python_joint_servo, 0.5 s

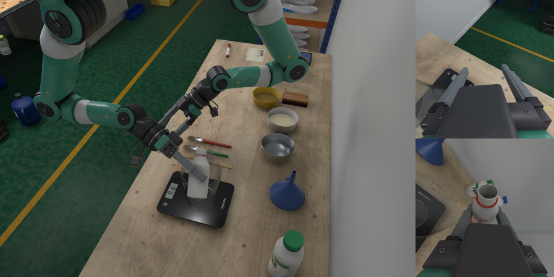R joints -48 -37 137 -28 -35 -31, 246 -24 232, 79 48 -37, 53 -25 81, 49. L joints -99 -42 138 -4 -48 6, -23 -40 163, -6 -74 -67, -100 8 0, 80. Torso joints 484. Base. Camera 684 -201 837, -65 29 -70, 41 91 0
right.servo_j([-0.837, -0.653, 2.383, -0.481, -0.613, -0.547])
right.gripper.move(0.049)
left.servo_j([-1.720, -0.733, 2.415, -0.070, -0.846, 0.098])
left.gripper.move(0.080)
torso.move(0.484)
base.move(0.000, 0.000, 0.000)

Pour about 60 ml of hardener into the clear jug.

right.servo_j([-0.865, -0.662, 2.370, -0.576, -0.598, -0.484])
right.gripper.move(0.041)
left.servo_j([-1.719, -0.732, 2.415, -0.070, -0.848, 0.098])
